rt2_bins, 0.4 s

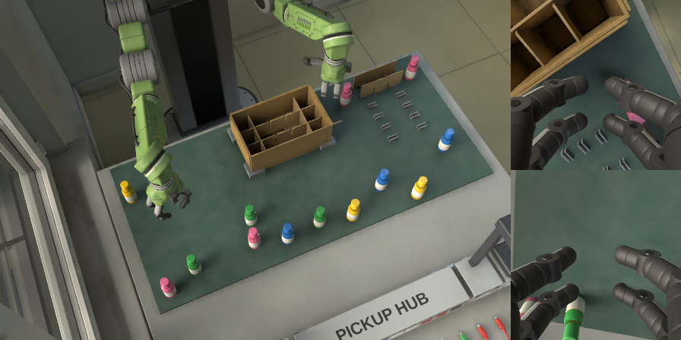R 586 -292 155, 0 0 -100, -26 96 0, 31, tips 19 -23 146, 18 23 147, -18 23 146, -18 -24 147. L 421 282 158, -4 2 -100, -82 57 4, 13, tips 18 15 146, 18 -14 146, -18 -15 147, -18 15 146. Base. Camera 1333 -285 1647, -45 15 -88, 39 92 -4

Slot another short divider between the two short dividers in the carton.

0 128 128 128 128 128 128 192 128 128 128 128 128 128 128 128 128 128 128 128 119 189 117 125 125 183 228 128 128 128 128 128 128 128 128 128 128 128 128 128 128 128
